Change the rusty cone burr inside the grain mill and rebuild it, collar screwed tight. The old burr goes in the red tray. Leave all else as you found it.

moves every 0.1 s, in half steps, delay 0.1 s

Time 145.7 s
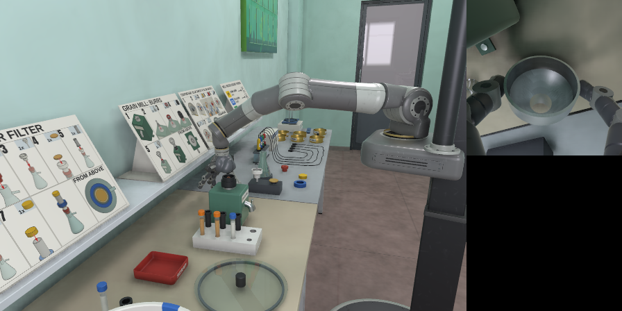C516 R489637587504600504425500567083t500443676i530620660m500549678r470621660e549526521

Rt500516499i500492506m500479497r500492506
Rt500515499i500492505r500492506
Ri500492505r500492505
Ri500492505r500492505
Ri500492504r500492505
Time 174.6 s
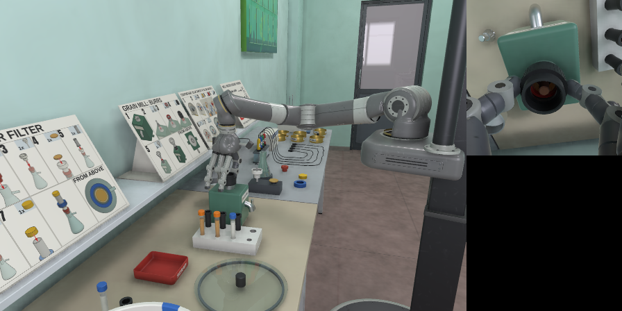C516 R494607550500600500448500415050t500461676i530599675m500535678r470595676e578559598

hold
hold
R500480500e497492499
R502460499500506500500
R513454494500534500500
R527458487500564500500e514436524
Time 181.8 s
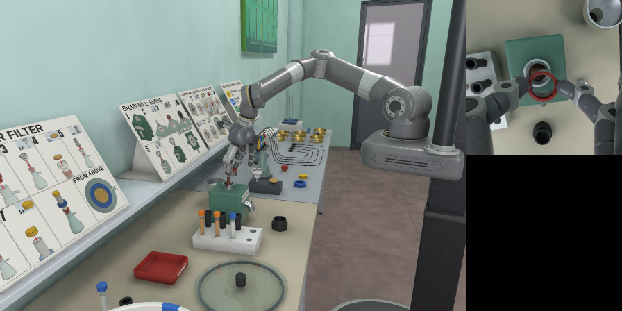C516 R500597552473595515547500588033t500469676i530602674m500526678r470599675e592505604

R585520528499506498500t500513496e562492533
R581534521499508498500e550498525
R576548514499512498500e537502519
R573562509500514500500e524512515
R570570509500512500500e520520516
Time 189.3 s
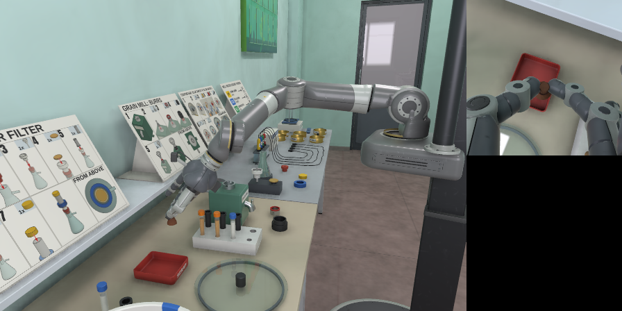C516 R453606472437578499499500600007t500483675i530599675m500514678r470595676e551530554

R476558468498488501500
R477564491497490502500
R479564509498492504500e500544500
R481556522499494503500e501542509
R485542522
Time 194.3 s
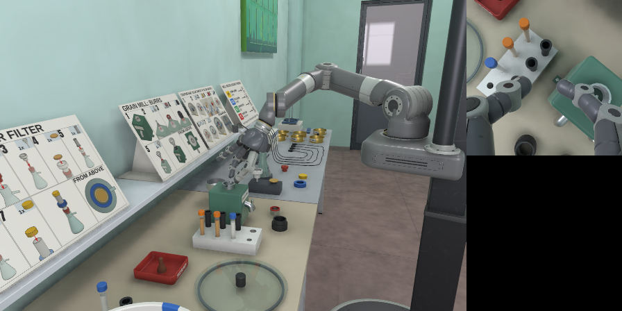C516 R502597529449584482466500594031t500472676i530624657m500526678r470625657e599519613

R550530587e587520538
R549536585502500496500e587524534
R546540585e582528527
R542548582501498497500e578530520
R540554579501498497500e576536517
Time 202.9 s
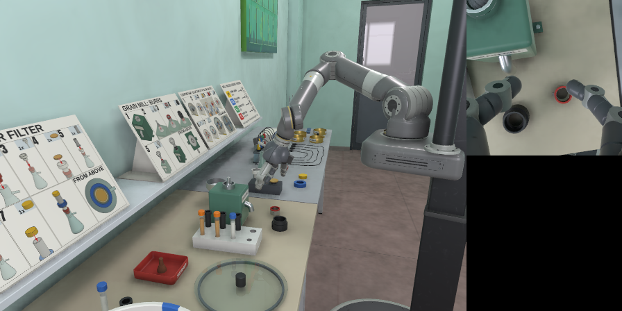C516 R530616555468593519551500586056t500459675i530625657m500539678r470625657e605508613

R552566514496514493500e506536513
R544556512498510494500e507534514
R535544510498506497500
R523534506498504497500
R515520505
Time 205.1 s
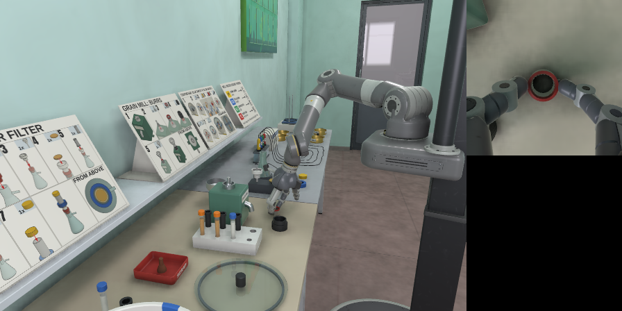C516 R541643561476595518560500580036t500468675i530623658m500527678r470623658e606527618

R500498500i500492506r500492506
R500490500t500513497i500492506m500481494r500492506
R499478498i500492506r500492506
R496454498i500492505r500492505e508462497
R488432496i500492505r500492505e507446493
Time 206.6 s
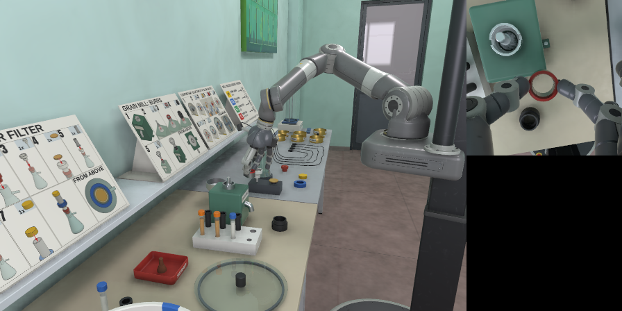C516 R513600555474595516551500586033t500469675i530594676m500526677r470594676e601501608

R421478482
R435490485501498502500
R455504489
R472516494499498503500e480522494
R489526498e488528503
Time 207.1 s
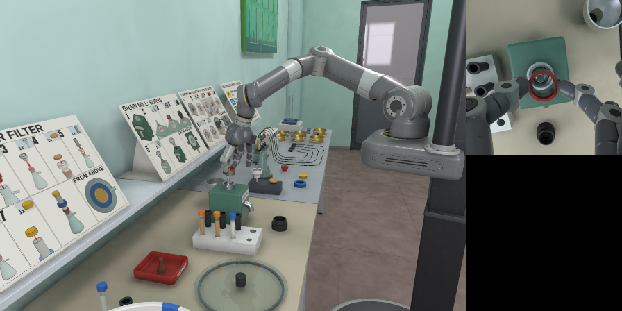C516 R496597550474595515549499587033t500469675i530594677m500526677r470594676e588503600

R500532500
R502526499
R502516499
R500506500
hold
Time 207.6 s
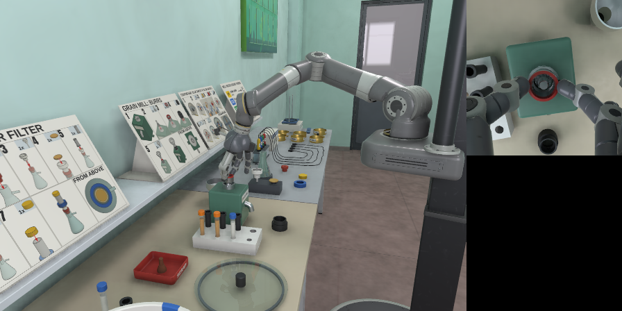C516 R495603550473595515549500587033t500469675i530594677m500526677r470594676e586508601

hold
R499506496513500491500
R498510494526500485500
R495508492519500490500e460492457
R498504497
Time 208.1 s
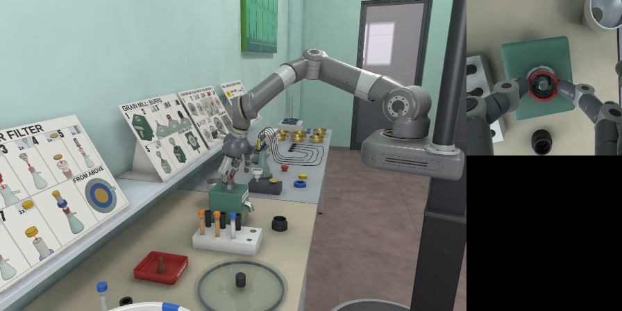C516 R494605549479594526548487587033t500469675i530594677m500526678r470594676e580506594

R502504503497500502500
R501504502493500504500
R501504502492500506500
R502504503488500508500
R503504505487500506500
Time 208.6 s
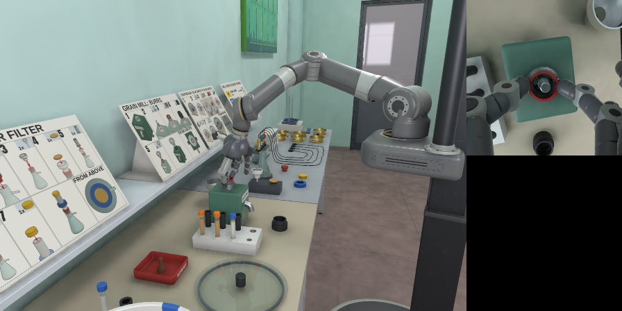C516 R494606550477595522549492587033t500470675i530594677m500526678r470594676e580508595

R502504503491500504500
R500506500
R500506500
hold
hold
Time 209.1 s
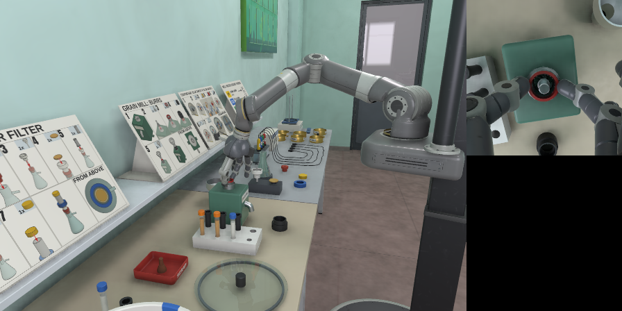C516 R495608550474595517549498587033t500470675i530594677m500526678r470594676e584510600

hold
R502502499
R502504499t500509497m500485495
R500504500t500503499m500495499
R500504500t500499500m500501500
Rt500498500m500502500
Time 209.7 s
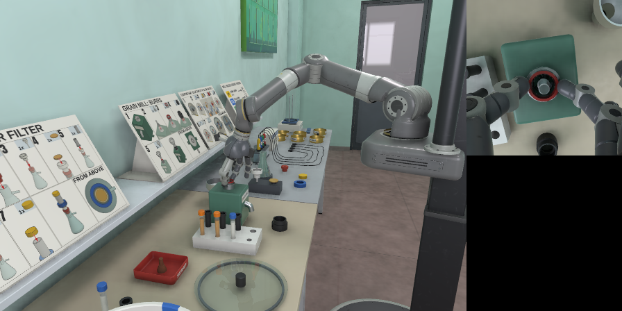C516 R495608550474595517549498587035t500469675i530594677m500527678r470594676e583510600

Rt500497500m500503500
Rt500496500m500504500
Rt500490500i500515492m500511500r500513493
Ri500520489m500512500r500517491
Rt500495500i500523485m500507500r500522487
Ri500516489m500502500
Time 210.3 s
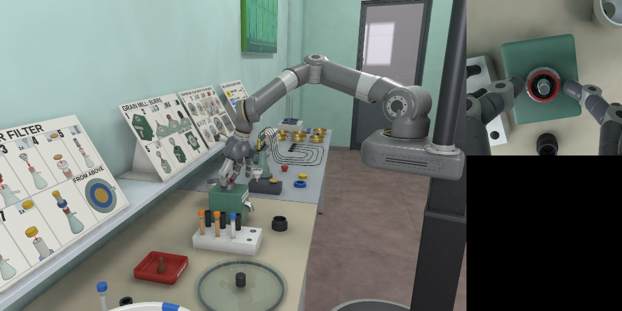C516 R495609550475595517549498587054t500460675i530606671m500538678r470604671e583511600

R500498500t500494500i500511491m500505500r500510493
R500492500t500490500i500506495m500509500r500508494
R504488499m500508500r500506495
R514490493499494498500e510498508
R531492485497490495500i500501499r500502498e516500513
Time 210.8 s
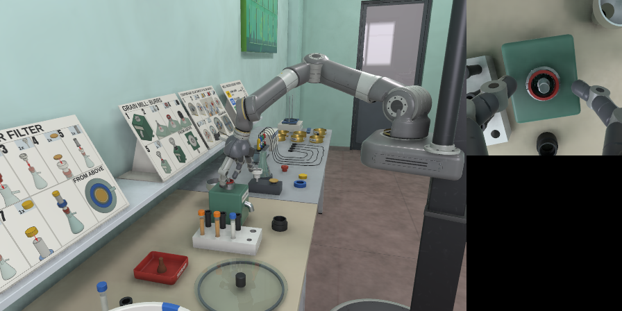C516 R495608550475595516549498587071t500452675i530623658m500547678r470623659e584510600

R553494475495486492500e523494516
R572500464493482490500e527494518
R583510462494478487500e525502520
R582522465495474484500e519512518
R577538468493472483500e512526518
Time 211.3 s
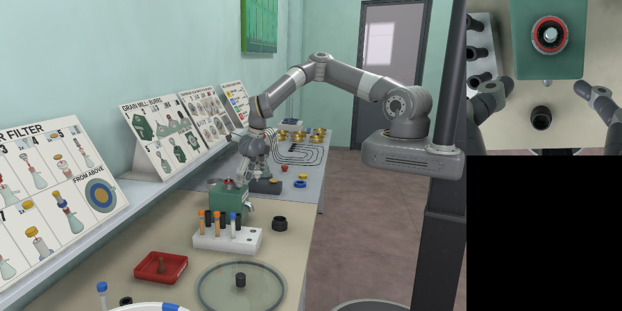C516 R511607542480598509535499594075t500449675i530624657m500548678r470624657e590509604

R573552473494470480500e505542518
R570562475494470480500
R566566476496474483500
R558560479498480487500e489540502
R549548480499486491500e491536501
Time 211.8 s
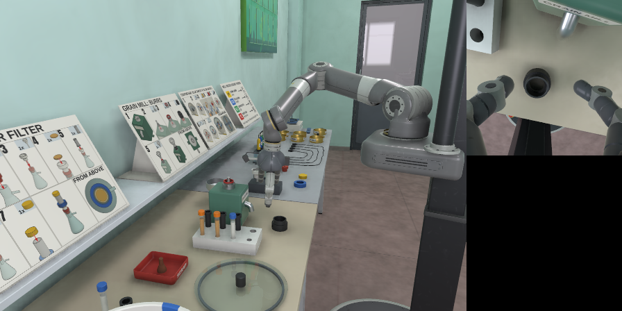C516 R532622534495600501508500600075t500449675i530624657m500548678r470624657e591519608

R534534487499492496500
R522520490501496497500
R509508496
hold
hold
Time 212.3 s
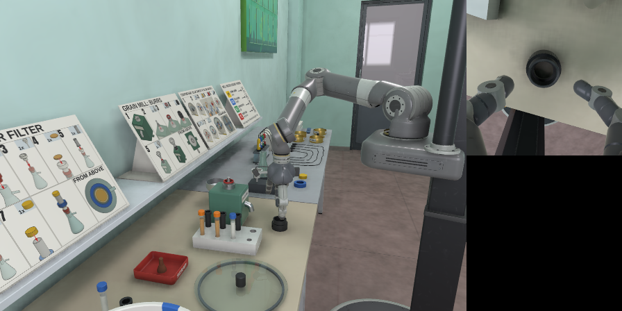C516 R541630531500600501500499600075t500449675i530624657m500548678r470624657e589524608

hold
R500510500
R500520500t500504500m500496500
R500530500t500505500m500495500e497528502
R500538500m500495500
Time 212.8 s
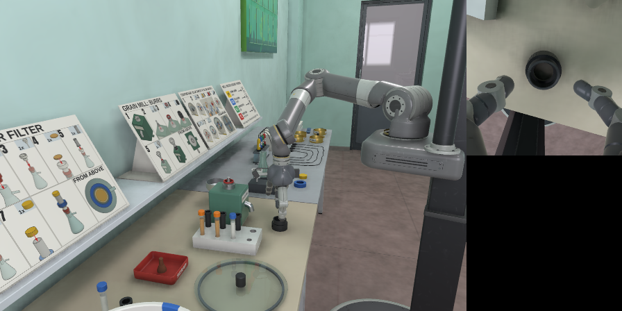C516 R541633531500600500500500600074t500450675i530624657m500548678r470624657e589525608

R500544500t500505500m500495500
R500546500t500505500m500495500
R502536499t500505500m500495500e499534503
R502522499t500505500m500495500e502526503
R500510500t500505500m500495500e498508501
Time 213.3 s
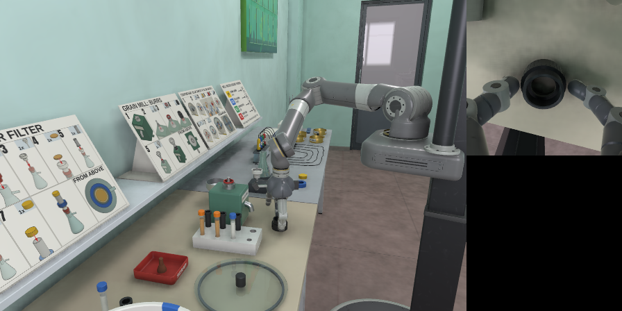C516 R541644531500600500500500600060t500457675i530624657m500540678r470624657e587535608

Rt500504500m500495500
Rt500501500m500499500
Rt500507499i500497503m500488497r500497503
Rt500514497i500493506m500477494r500493506
Rt500519495i500493506m500470491r500493506
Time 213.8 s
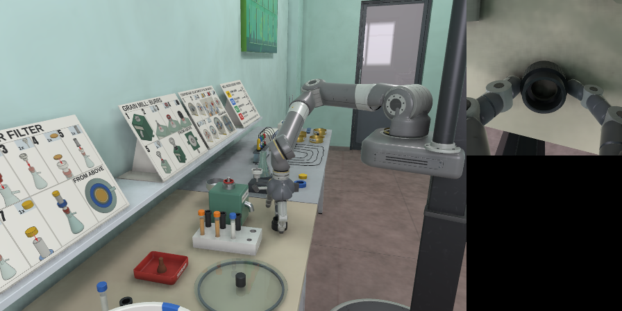C516 R541645531500600500500500600054t500460676i530624657m500537678r470624657e587536608

Rt500519495i500492506r500492506
R500492500t500521495i500492506m500471491r500492506
R500480500499498498500i500492506r500492506
R501458502499492498500i500492505r500492505
R501436504500482500500i500492505r500492505e514458507
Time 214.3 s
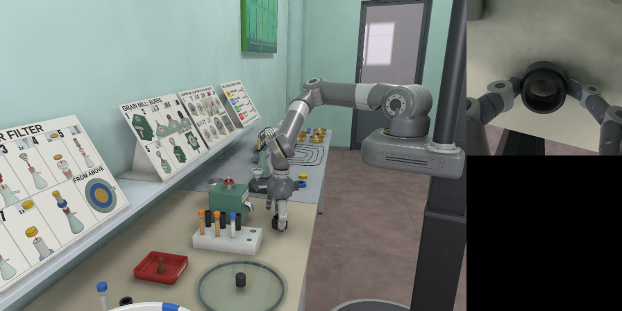C516 R541643531500600500500500600050t500461675i530612667m500535678r470612667e587534608

R501414509500468500500t500520495i500492505m500470491r500492505e524452511
R503400515500454500500i500492505r500492505e532450512
R497396521500440500500i500494503r500493504e540452517
R492398524499426498500e535468513
R482412527501418497500e524488511
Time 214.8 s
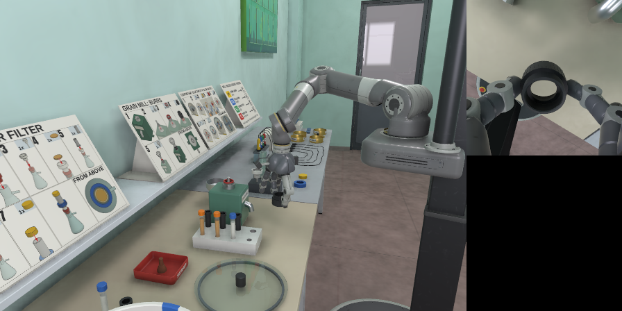C516 R541619534499600500464500593050t500461675i530600674m500535678r470600674e595521612

R472430526502412499500i500497501r500498501e513508508
R459444522502408499500e498524504
R449456521501408497500i500496501e486536500
R440468518501408497500e470544491
R432476516500406500500e464550485
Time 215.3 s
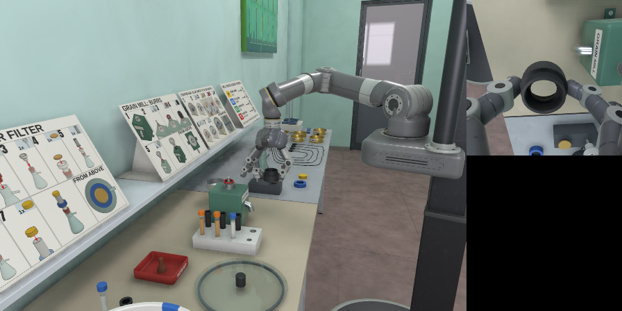C516 R532600541500600499406500534050t500461675i530596676m500535678r470598676e598524614

R426484515501406502500e457556478
R423492517501408502500e454560473
R418498518501408502500e452560467
R417504519501408502500e450558461
R424508519502412503500e454558459
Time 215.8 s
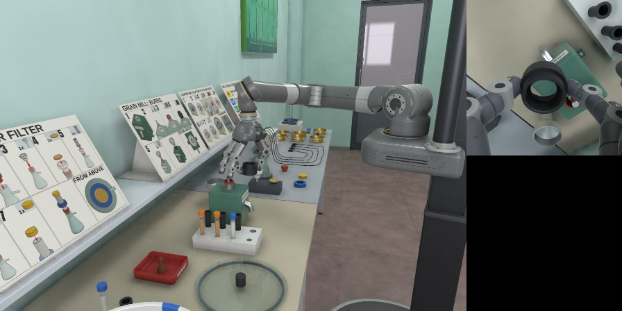C516 R511596545501600499416500446050t500461675i530594676m500535678r470597676e586540608

R432512521502418503500e462558460
R449516517502428503500e474552467
R467520512502442503500e482548473
R484524505502466503500e493544483
R495528503e502536492
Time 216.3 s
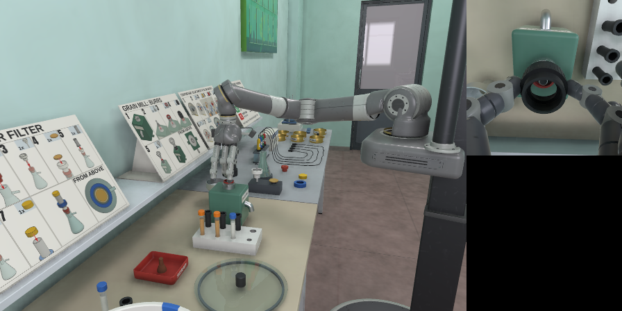C516 R495599550501600499475499403050t500461675i530594676m500535678r470597676e577555598

R500524500e504528495
R502520499500500500500e501522494
R500512500
hold
R500498500
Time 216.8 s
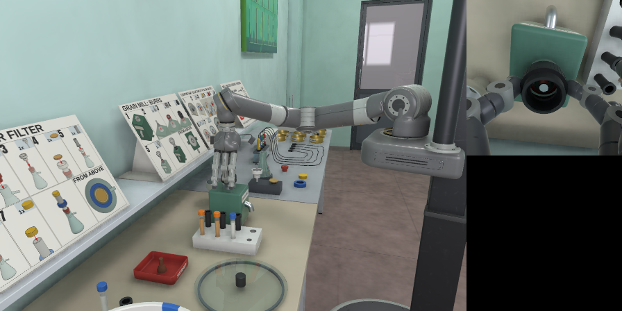C516 R494606550501600499480499402050t500461675i530594676m500535678r470597676e578562596

hold
hold
R500502500
R500506500
R500510500e502514496
R500512500e501518494
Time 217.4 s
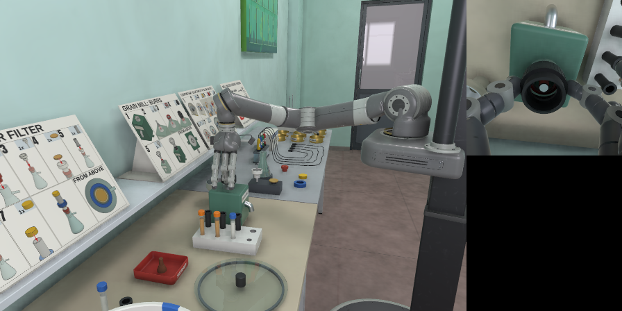C516 R494606550500600499480499402050t500461675i530594676m500535678r470597676e578563596

R500512500e501516494
R500508500e501508497
R500504500e501506497
hold
hold
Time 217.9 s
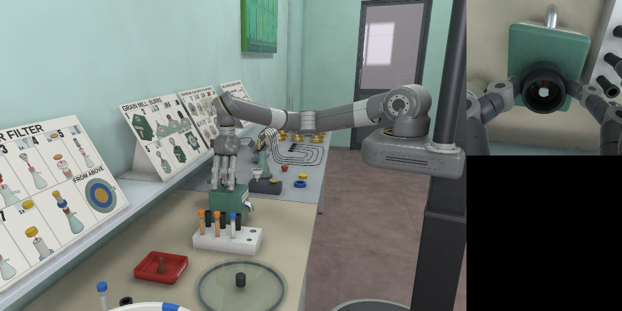C516 R494608550500600499480499402050t500461675i530594676m500535678r470597676e578566595

hold
R500500500500544500500t500521495m500469490r500499500
R500500500500590500500m500468489e501464516
R500502500500604500500
R500500500500602500500t500522494m500467489r500498500e504458517
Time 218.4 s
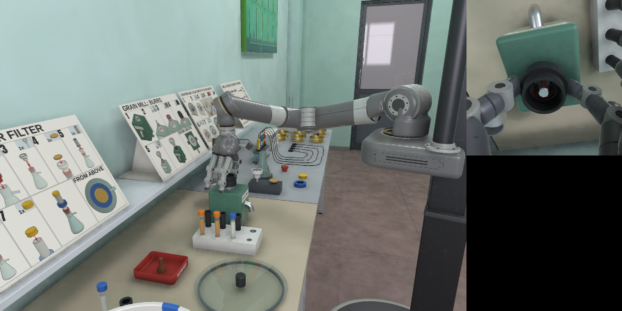C516 R494609550500600500440500420050t500461675i530594676m500535678r470596676e578562596

R500500500500602500500e500460512
R498500501500604500500
R498500501498604501500e502458511
R500500500498602501500
R500500500497602499500e503458508
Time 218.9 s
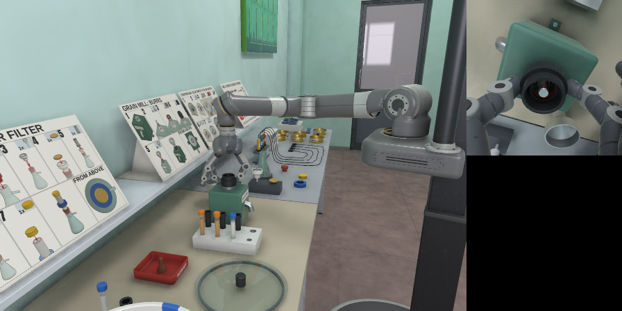C516 R494609550500600500400500509050t500461675i530594676m500535678r470594676e578549600

R498502501499602498500e499458503
R500500500500602500500e498460501
R500500500500602500500
R498502501500604500500e503454501
R500500500500604500500
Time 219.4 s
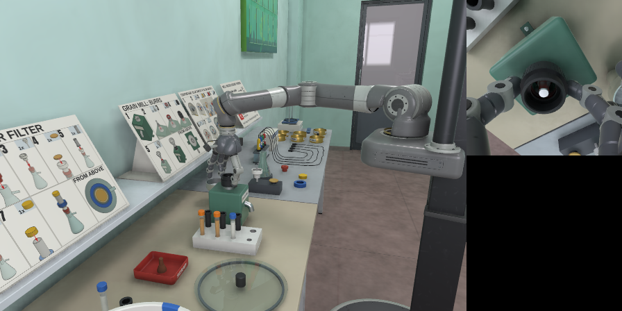C516 R494609550500600500454500589050t500461675i530594676m500535678r470594676e579536601

R500500500500602500500e498454494
R500502500500602500500
R500500500500602500500e498454489
R500502500500602500500
R500502500500604500500e498456487
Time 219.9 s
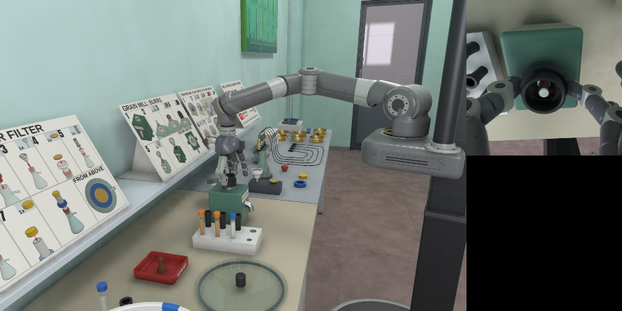C516 R494609550500600500550500586050t500462675i530594676m500535678r470594676e578523599

R500500500500604500500
R500502500500602500500e497456481
R500502500500602500500
R500500500499602498500
R500502500500602500500e495458474
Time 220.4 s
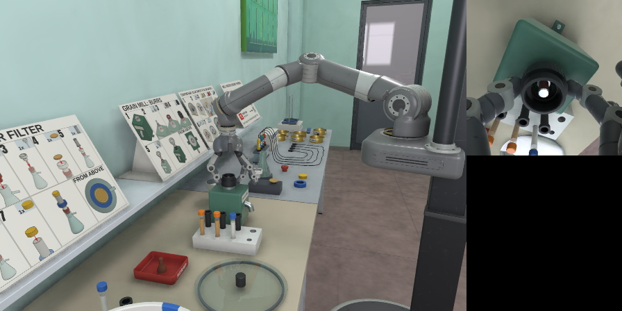C516 R494609550500600500600500503050t500462675i530594676m500535678r470594676e578509594

R500502500500602500500
R500502500500602500500
R500502500500604500500e492462467
R500502500500604500500
R500502500499602498500
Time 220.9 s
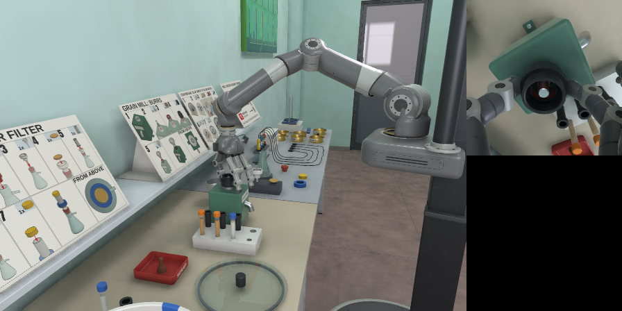C516 R494609550500600500555500417050t500462675i530594676m500535678r470594676e576497585

R500502500499602498500e492470462
R500502500500602500500
R500502500502604499500t500516496m500475493
R500502500502604499500t500506499m500491498e492476462
R500502500500594500500t500499500m500501500
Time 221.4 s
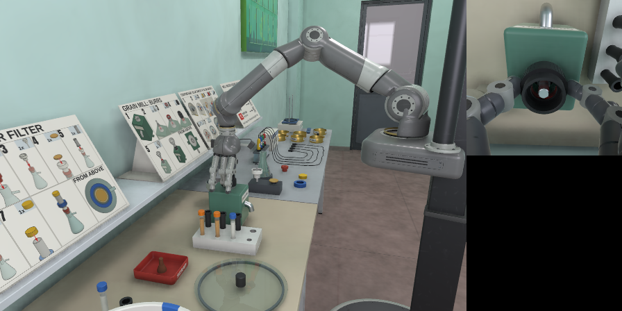C516 R494609550500600500459500409050t500461675i530594676m500535678r470594676e574488574

R500502500500556500500t500498500m500502500
R500502500500512500500t500497500m500503500
R500502500500458500500t500496500m500503500
R500500500500414500500t500494500i500514493m500506500r500514493
R500498500500398500500i500517491r500517491
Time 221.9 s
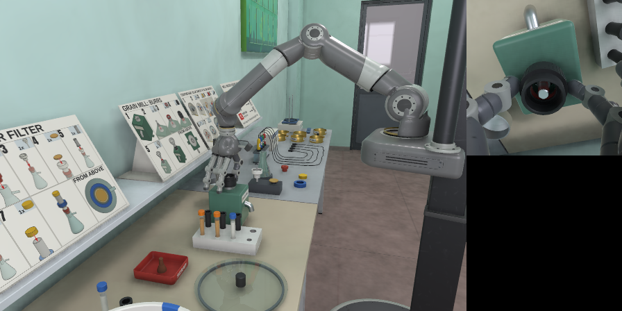C516 R494609550500600500448500414059t500457675i530594676m500540678r470595676e574486571

R500500500500396500500t500497500i500521488r500521488
R502500499500396500500i500514490r500514490e507536543
R500500500500398500500i500512491r500512491
R501500502500398500500i500508493r500508493
R500500500500398500500i500506495r500506495
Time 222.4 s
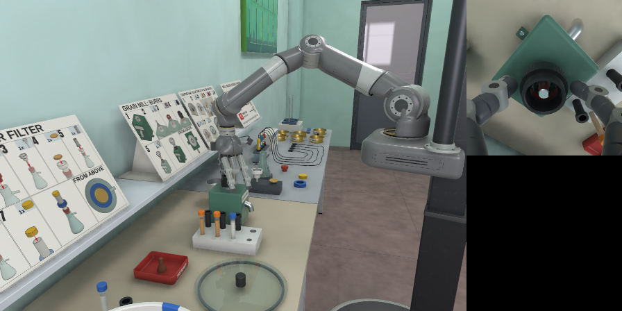C516 R494609550500600500546500411066t500454675i530620661m500544678r470620660e575494582

R500500500500398500500e506544539
R500500500498398501500
R501502502498398501500
R500502500500398500500e506542527
R500500500500398500500
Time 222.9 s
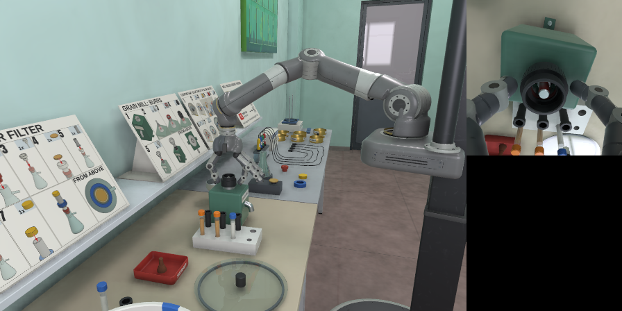C516 R494609550500600499598500481066t500454675i530624657m500544678r470624657e577505592

R500500500500398500500e504548524
R500500500500398500500
R500500500500398500500e503552519
R500500500501398502500
R501502502498398501500
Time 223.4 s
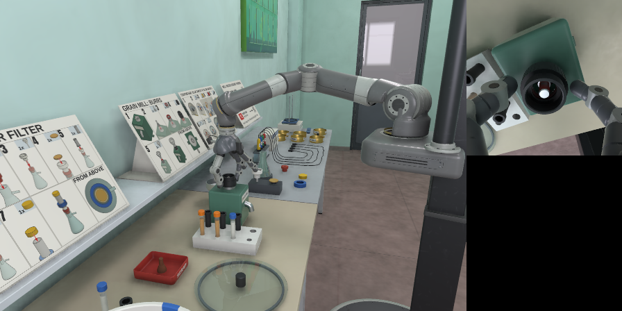C516 R494609550501600500560500580066t500454675i530624657m500544678r470624657e578519598

R500500500500398500500e503550512
R500500500500398500500
R499502498500398500500e503552508
R500502500500398500500
R500502500500398500500e501546504
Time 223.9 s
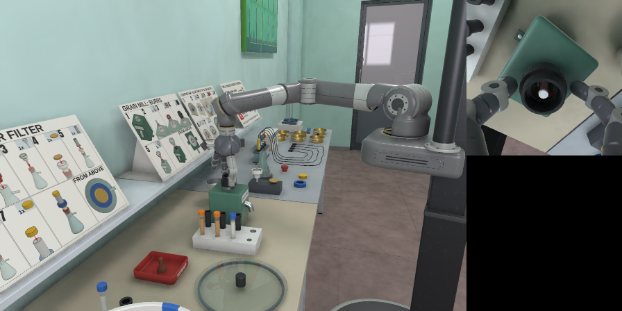C516 R494609550500600500465500594066t500454675i530624657m500544678r470624657e579533601

R500500500500398500500e504550502
R500500500500398500500
R500498500500398500500e499544496
R501500497500398500500
R499502498501398502500e500546493
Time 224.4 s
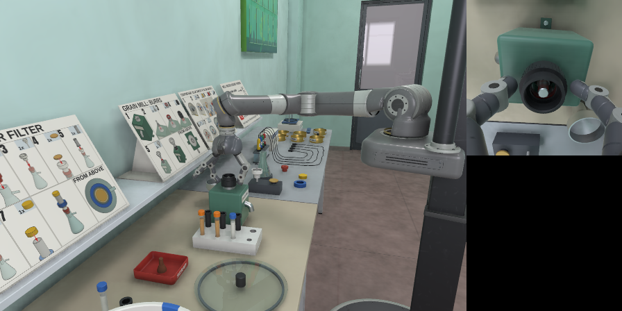C516 R494609550500600499402501520066t500454675i530624657m500544678r470624657e579546601

R500502500501398502500e498548489
R502500499500398500500e497544488
R502500499502398499500e495540484
R500502500502398499500t500504500m500496500
R499500498500398500500t500505500m500495500e498542482
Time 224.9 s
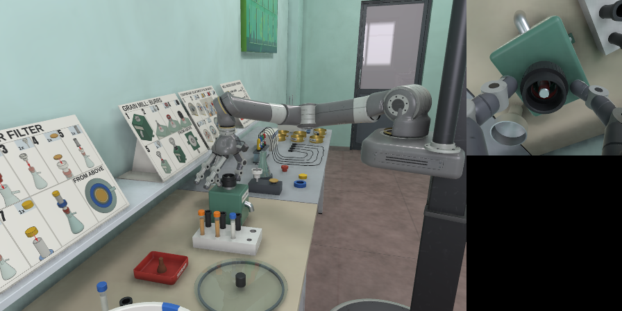C516 R494609550500600500431500428066t500454675i530624657m500544678r470624657e578559598

R500500500501404502500
R502502499501442502500t500505500m500495500
R500500500502482499500t500505500m500496500e498508494
Rm500495500
Rt500500501m500499500
